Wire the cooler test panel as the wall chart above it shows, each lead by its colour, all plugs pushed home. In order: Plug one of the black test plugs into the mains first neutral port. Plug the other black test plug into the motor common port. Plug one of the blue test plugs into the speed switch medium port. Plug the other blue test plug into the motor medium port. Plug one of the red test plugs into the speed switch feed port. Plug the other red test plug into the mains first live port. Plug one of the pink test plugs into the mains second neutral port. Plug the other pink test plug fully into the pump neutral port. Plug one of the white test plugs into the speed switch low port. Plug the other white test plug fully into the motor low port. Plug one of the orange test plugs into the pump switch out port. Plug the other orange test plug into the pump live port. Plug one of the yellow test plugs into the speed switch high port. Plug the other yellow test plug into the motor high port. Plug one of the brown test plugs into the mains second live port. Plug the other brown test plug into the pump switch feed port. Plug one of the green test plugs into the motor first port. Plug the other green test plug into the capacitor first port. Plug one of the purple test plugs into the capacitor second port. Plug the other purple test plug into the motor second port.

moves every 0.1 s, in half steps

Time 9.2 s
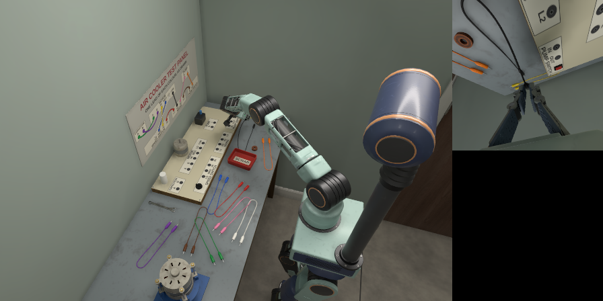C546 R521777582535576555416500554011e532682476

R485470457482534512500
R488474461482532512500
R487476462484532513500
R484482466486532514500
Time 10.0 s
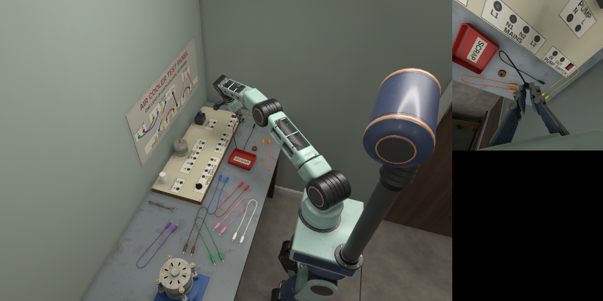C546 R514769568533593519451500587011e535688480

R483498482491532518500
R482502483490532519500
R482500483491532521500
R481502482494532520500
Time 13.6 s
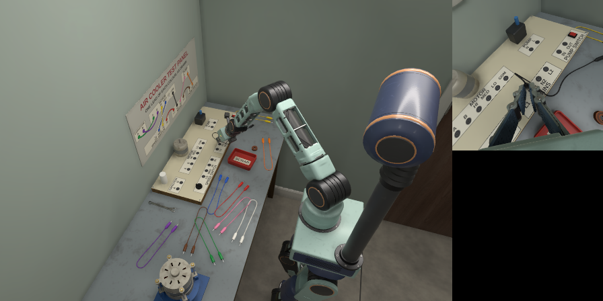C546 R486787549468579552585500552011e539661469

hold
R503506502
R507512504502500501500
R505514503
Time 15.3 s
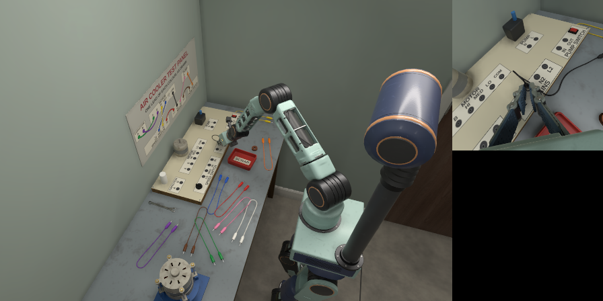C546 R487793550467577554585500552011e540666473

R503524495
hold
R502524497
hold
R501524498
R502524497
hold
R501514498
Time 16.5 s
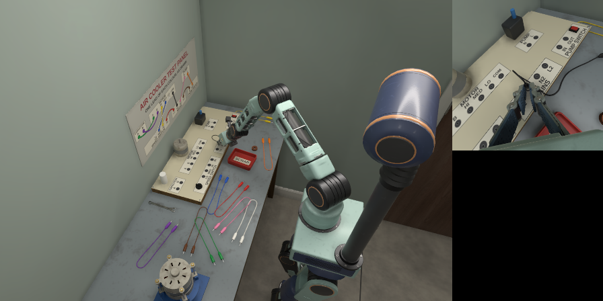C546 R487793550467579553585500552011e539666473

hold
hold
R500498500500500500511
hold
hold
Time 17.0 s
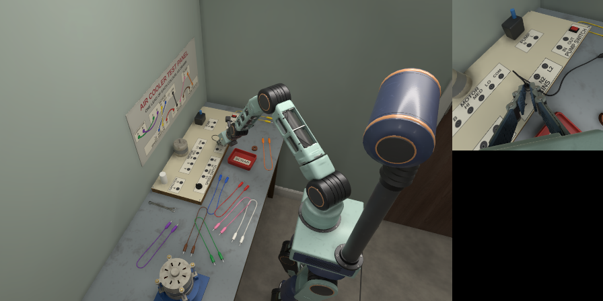C546 R487793550468579552585500552018e539666473

hold
R502488497
R504464493
R508442488
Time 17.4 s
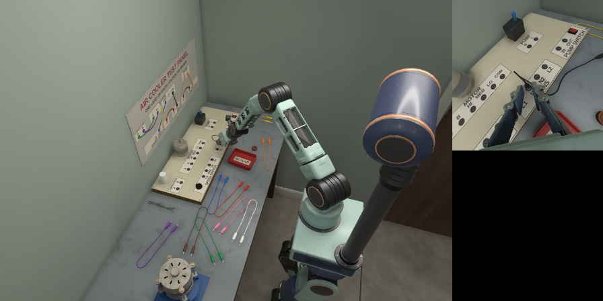C546 R488789549467579552585500552022e540663471

R510428485
R511428483497494498500
R514434478492486494500
R517452478486478488500
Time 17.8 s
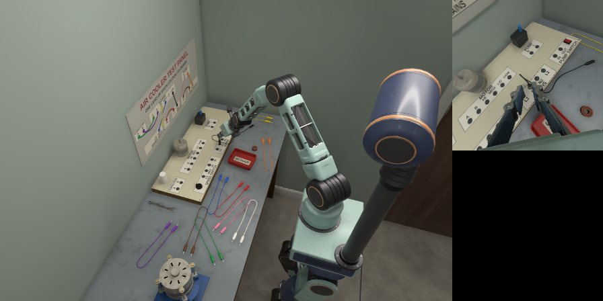C546 R490774545466581549583500556022e546651465

R517472478483474486500
R516486479483470486522
R518488481484470485500
R519488479483470482500
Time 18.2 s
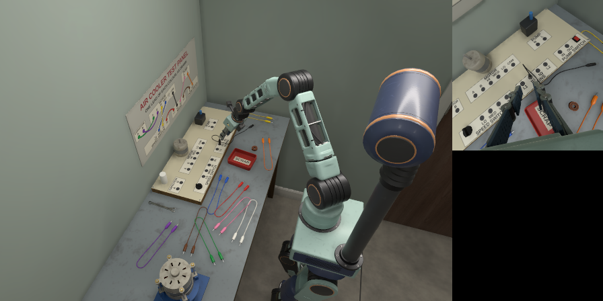C546 R494770541468589532569499572035e554648466

R517488478483470482500
R519490479485470483500
R520488480488470482500
R517488478489470481500
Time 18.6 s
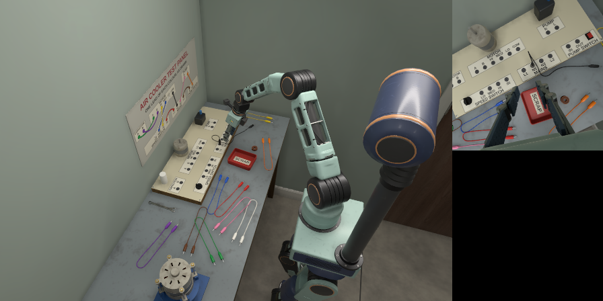C546 R498767536475596515551500586044e556648468

R516488479490470479500
R518490481490470479500
R519488482491470477500
R518488481493472478500
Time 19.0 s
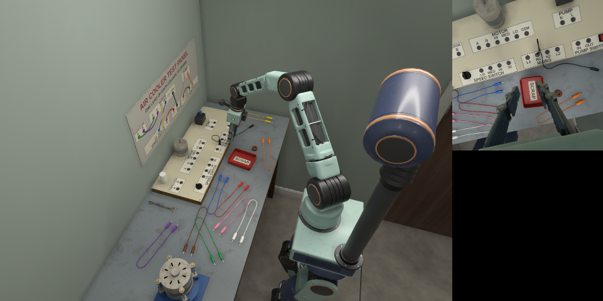C546 R502764531489599504530500595044e554649468

R518488481494472477500
R519488479497470476500
R518488481497470476500
R519488482498470477500
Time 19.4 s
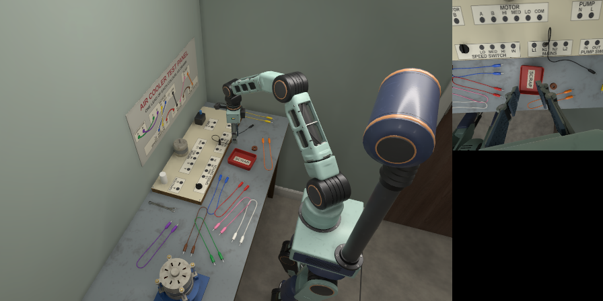C546 R506762527506600500508500600044e549650466

R520490484498472477500
R520492487501472477500
R519496493502472475500
R519500503504474476500
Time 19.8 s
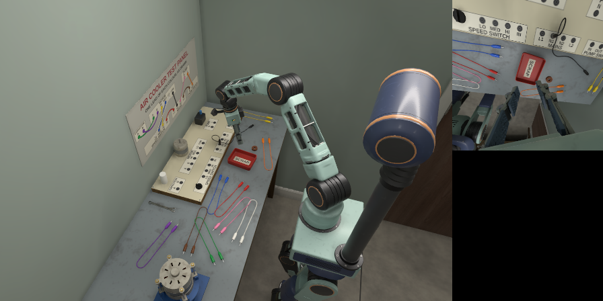C546 R510760524523597503486500599044e545650464

R522506514504474476500
R523512520507474476500
R523516527507476476500
R523520534509478475500
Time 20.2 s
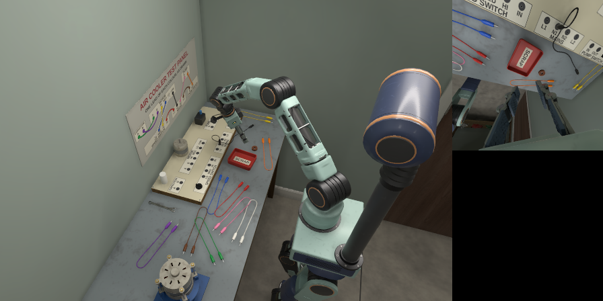C546 R515762528539591513468500595044e539653463

R523524544511478476500
R525528550511478476500
R526532555511480476500
R524538562513480477500
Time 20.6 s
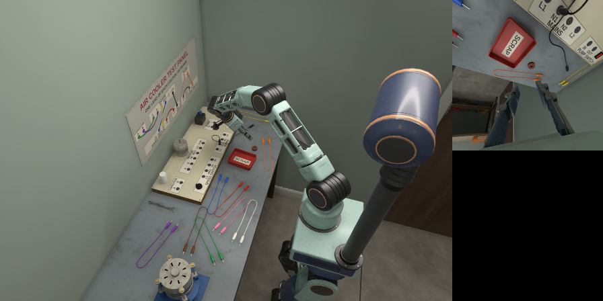C546 R521768539552581527453501588044e532662465

R524540569514482478500
R525542572514482478500
R525544574516482479500
R522540568514484483500
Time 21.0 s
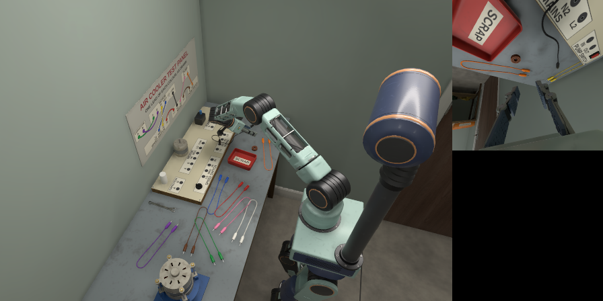C546 R526777554560568542442501581044e526676469

R518530553512488486500
R510518533510492492500
R503508514
hold
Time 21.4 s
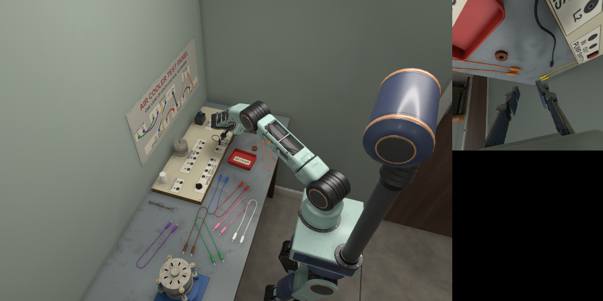C546 R528781562562561550437500578044e523684470

hold
hold
B500498500
B502493500
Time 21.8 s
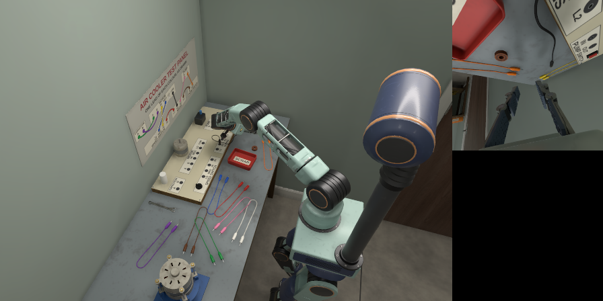C546 R529781562561561550437500578044e523684470

B504486500
B507479500
B509473500
B511470500
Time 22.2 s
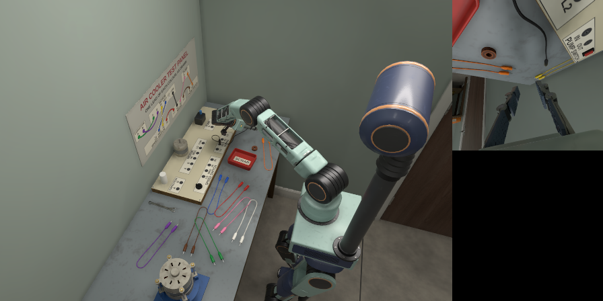C546 R529781571561561550437500578044e523684479

B511468499
B511468499
B510469500
B509472500
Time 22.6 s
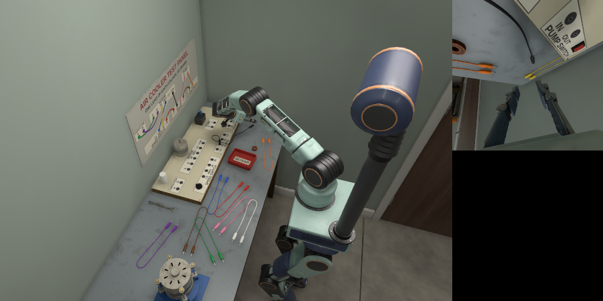C546 R529781586561561550437500578044e523684494

B508478500
B505485500
B503492500
hold
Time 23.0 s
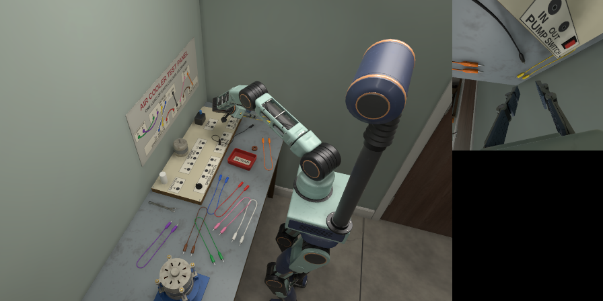C546 R529781594561561550437500578044e523684502

hold
hold
hold
hold
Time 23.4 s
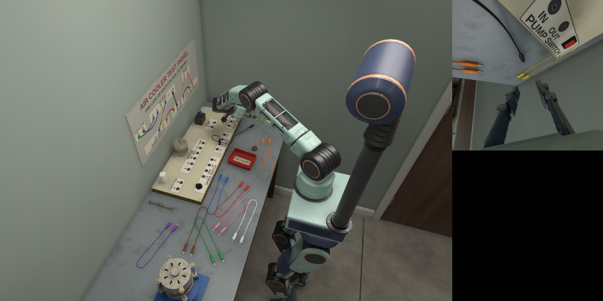C546 R529781594561561550437500578044e523684501

R500516500
R500532500
R500546500
R499548502
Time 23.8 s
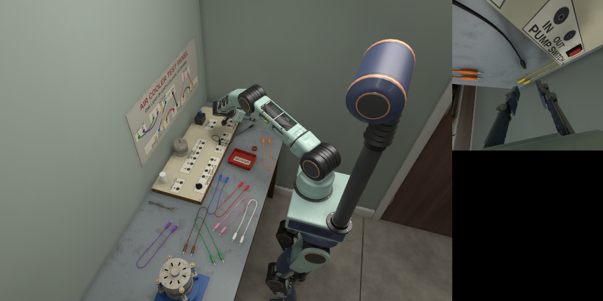C546 R529789594562561550437500578044e523688502

R498542499
R500530500
R500514500
hold
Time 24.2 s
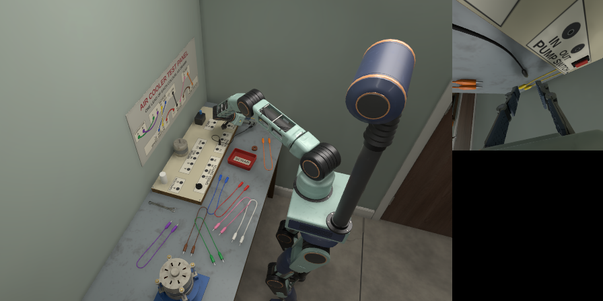C546 R529794594561561550437500578044e522694503

R500500500
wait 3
R496512499499496502478
R494524498497494501500
R494530498
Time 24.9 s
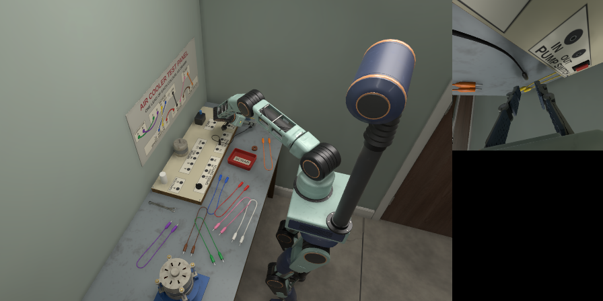C546 R528797594560562551435500576033e522695503

R494528498500496500500
R497524498
R500520500
R500512500
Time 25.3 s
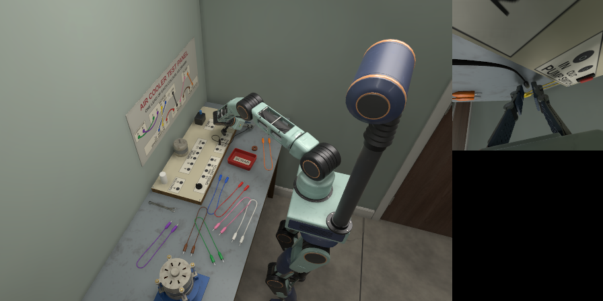C546 R527802593559562552434501575022e521699503

R500504500
hold
R500500500500500500478
hold
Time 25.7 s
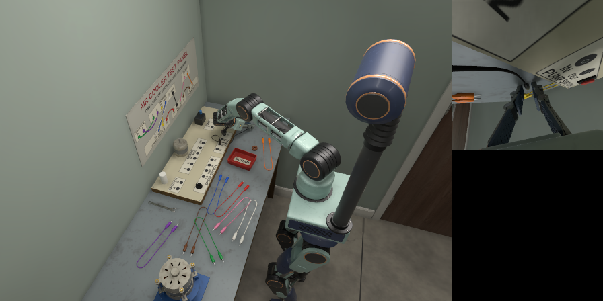C546 R527802593559562552434500575021e521700503

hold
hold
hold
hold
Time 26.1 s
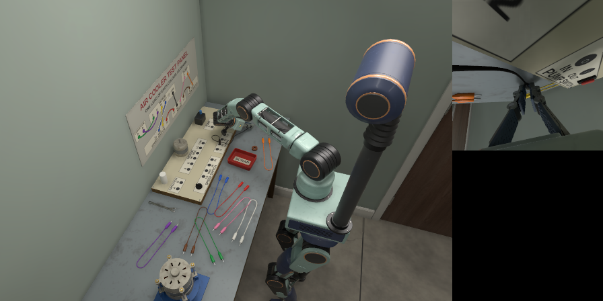C546 R527802593559562552434500575011e521700503

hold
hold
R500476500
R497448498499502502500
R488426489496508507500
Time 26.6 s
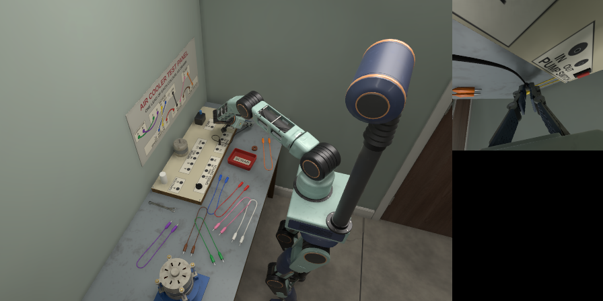C546 R527797593559562551434500575011e521695503

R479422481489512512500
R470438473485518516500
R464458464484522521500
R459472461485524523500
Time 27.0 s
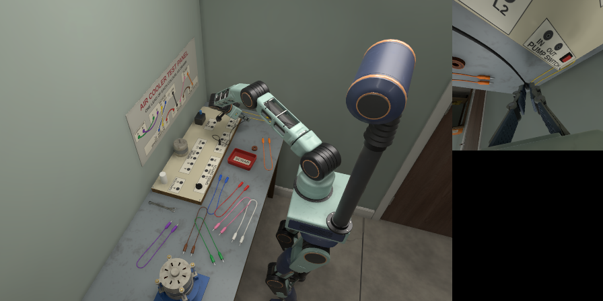C546 R521784587556573538444500583012e525683503

R457474460483524525500
R456476461484524528500
R458478462484524528500
R458476462487524527500
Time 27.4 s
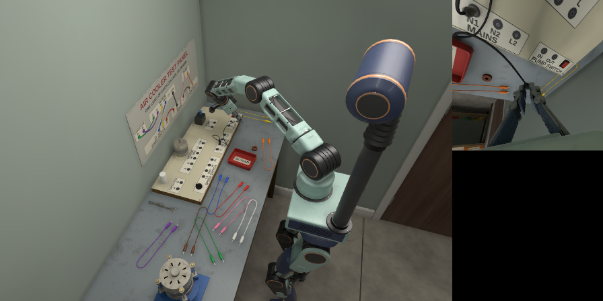C546 R511778579545587520459500591011e530678504

R459476461490524527500
R458474462491524528500
R458476462490524529500
R458478462492522531500
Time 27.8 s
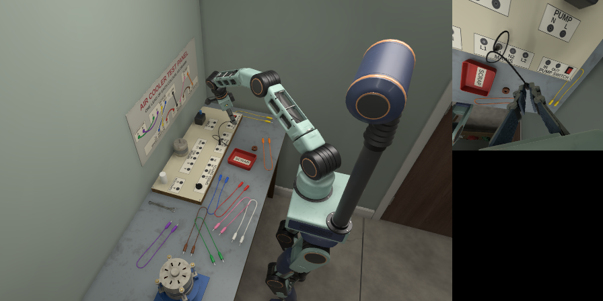C546 R502773570528596507476500597011e535671505

R458478465493524529500
R458480465496524528500e536464500
R461482469497524529500e539462499
R461486472497526529500e533464493
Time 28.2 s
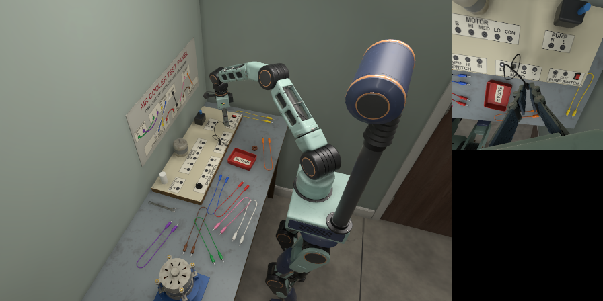C546 R493769563507600500494500600011e542663504

R462488475498526528500
R462492477500526526500
R464494481502526526500
R468498483504528527500
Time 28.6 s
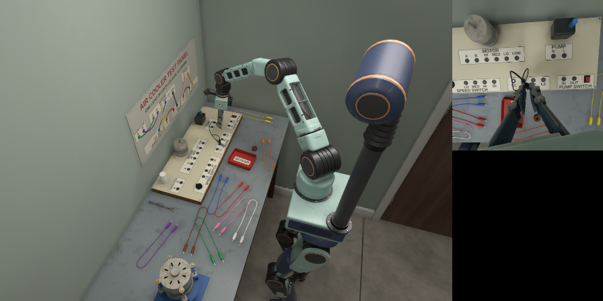C546 R485767558487599501514500599011e548656502

R467500485505528525500
R467502488506528523500
R467504488506528523500
R469504489509528523500
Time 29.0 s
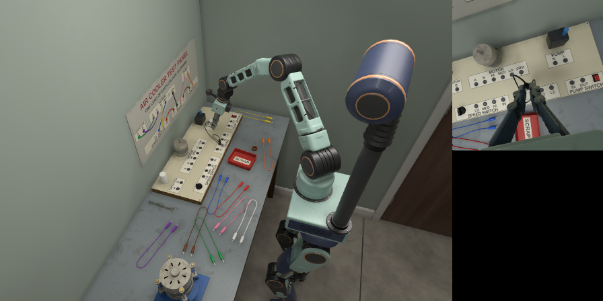C546 R478767555470595510535501594011e550650498

R471502490510530521500
R469502489510530521500
R468506491513528520500
R469518492514528519500
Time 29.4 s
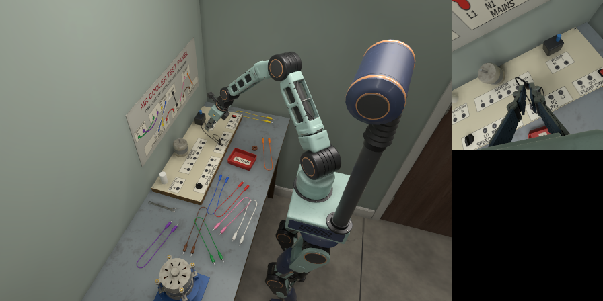C546 R471768553459588526554501584011e548646493

R471534493514526519500
R475556498512522515500
R480572501509518511500
R486566503507512507500
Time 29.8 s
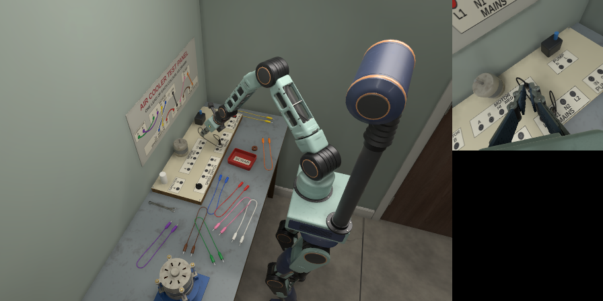C546 R466779553455580540568501574011e536652491

R493550500505506503500
R497526501
hold
hold
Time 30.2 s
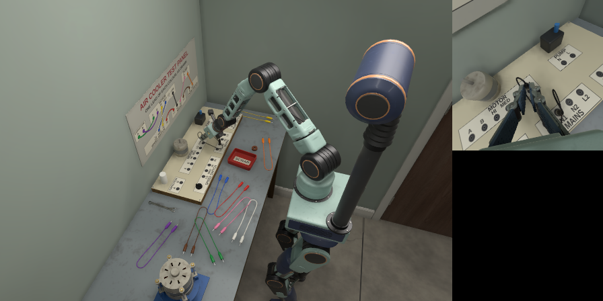C546 R465786553455578543570500572011e532657492

hold
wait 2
R498500499
hold
hold
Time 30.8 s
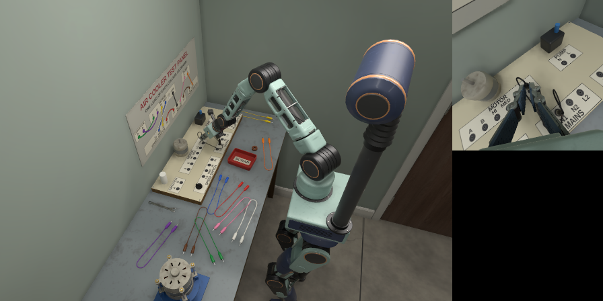C546 R464786553455578543570500572011e532657492

hold
R502504501501500503500
R502508501502500504500
R504512501504500505500
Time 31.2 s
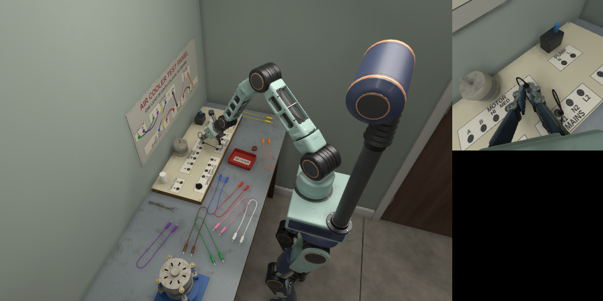C546 R465787553454577544570501572011e532658493

R503512499
R501512498502500501500
R500512500
R500512500
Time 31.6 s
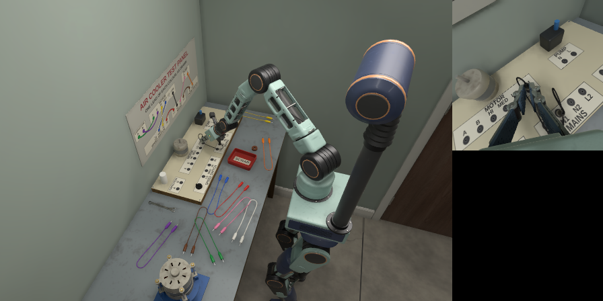C546 R465790553453576545570501572011e532660495

R502510501
R500508500
hold
R500504500
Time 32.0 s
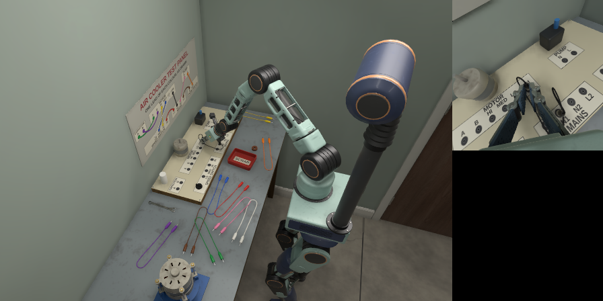C546 R465791553453576545570501572011e531661495

hold
hold
R500510500
R501516498
R501520498
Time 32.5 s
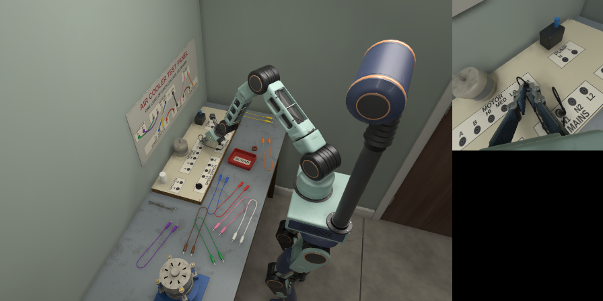C546 R465792553453576545570501572011e531662496

R504522498
R504524498
R504526498
R504526498
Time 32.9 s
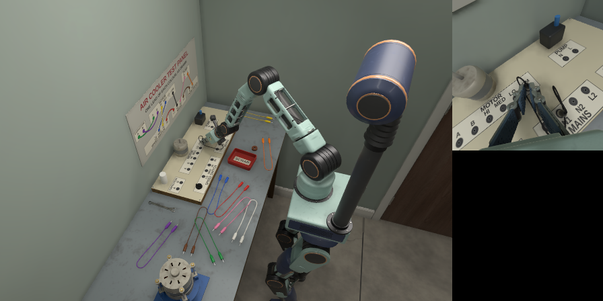C546 R465793553452575546570500572011e531663497

R505526496
R504526498
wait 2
R503526499
hold
R504524498
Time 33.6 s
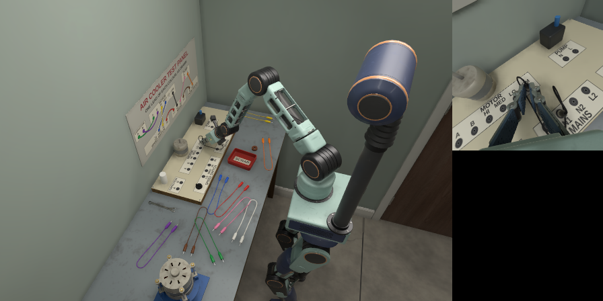C546 R465793553452574546570500572011e531664497

R503514499
R502506501
R502500501
R500498500
